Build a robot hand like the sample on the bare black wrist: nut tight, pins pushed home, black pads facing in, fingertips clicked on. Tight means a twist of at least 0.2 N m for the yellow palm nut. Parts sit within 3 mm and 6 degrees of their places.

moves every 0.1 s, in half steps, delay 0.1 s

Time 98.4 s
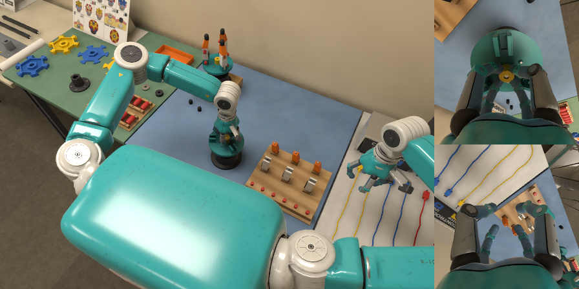C555 R600675343500600500410500543046t500470623i529500623m500529623r471500623e616620273 L503699402499600502463502407018t500515622i516500622m500484622r484500622e435626414

L500496498500584502500e500500500
L500496498500600502500
L500496498498602502500
L500496498498604502500
L500496498500596502500t500482489i476500485m500527482r525500484
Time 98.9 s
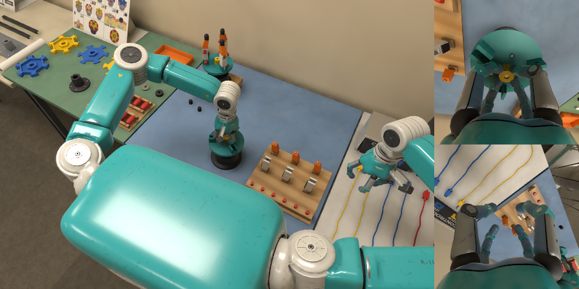C555 R600674343500600500410500543046t500470623i529500623m500529623r471500623e616619273 L503699402500600502413501451018t500516622i516500622m500484622r484500622e435627415

L500496498500562502500
Li474500484
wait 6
Lt500490495i487500493m500515492r514500493
L498494498t500499500i499500500m500501500r501500500
L498488498500496500500t500502500i501500500m500499500r499500500
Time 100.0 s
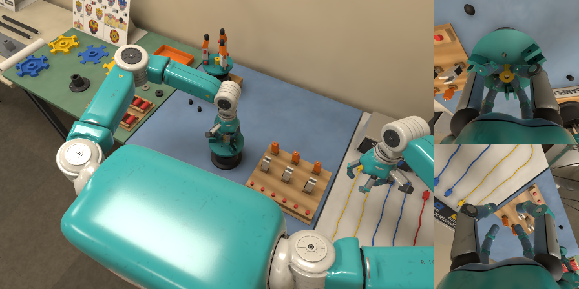C555 R600674343500600500410500543046t500470623i529500623m500529623r471500623e616620273 L503699402499600502400499494018t500516622i516500622m500485622r484500622e435628415

L500486498500484500500t500503500i502500500m500498500r498500500
L500488498502450498500i502500499m500498499r498500499e500486498
L498492498502416498500e504484496
L498496498500400498500t500501500i501500500
L498496500500396498500t500500499
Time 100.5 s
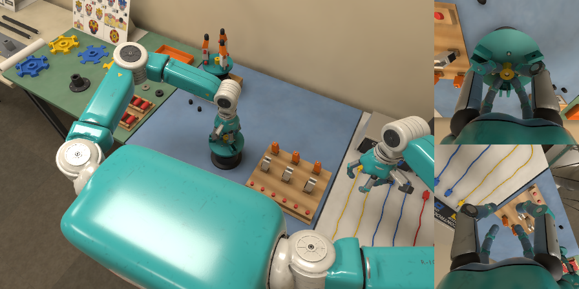C555 R600674343500600500410500543046t500470623i529500623m500529623r471500623e616620273 L503697401499600502409500459025t500519622i519500622m500481622r481500622e435626414

L498496500502396498500t500501500i502500501m500498501r498500501
L500496498502396498500t500502501i502500501m500497501
L500498498500396498500t500502501i502500501r498500501
L500498500500396498500i502500501r498500501e504488496
L498496500500396498500t500501500
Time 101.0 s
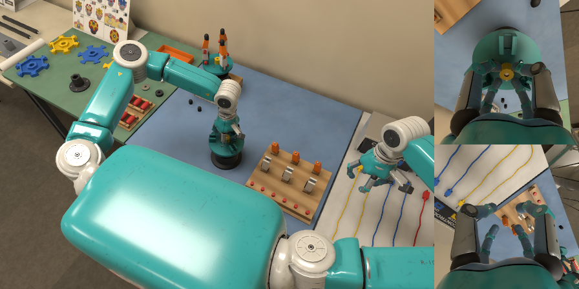C555 R600674343500600500410500543046t500470623i529500623m500529623r471500623e616620273 L503697401499600502473502404028t500521623i520500623m500479623r479500623e435624414

L498494498502396498500m500499500r499500500
L498496498502396498500
L500496498500396498500
L500496498500396498500
L500498500502404498500t500496500i495500500m500504500r504500500
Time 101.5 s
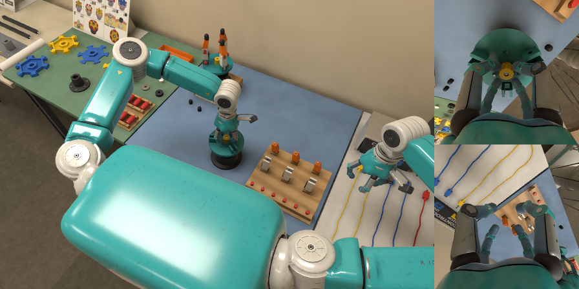C555 R600674343500600500410500543046t500470623i529500623m500529623r471500623e616620273 L503697401499600502565502424031t500522623i522500623m500478623r478500623e436621413

L498504500502440498500m500505500
L498508498500478500500t500495500i494500500r505500500
L498506498i498500499r503500500
L500500498500508500500t500494497i490500495m500509496r509500496
L500498498500544500500t500489494i483500490m500516491r516500491e498496500
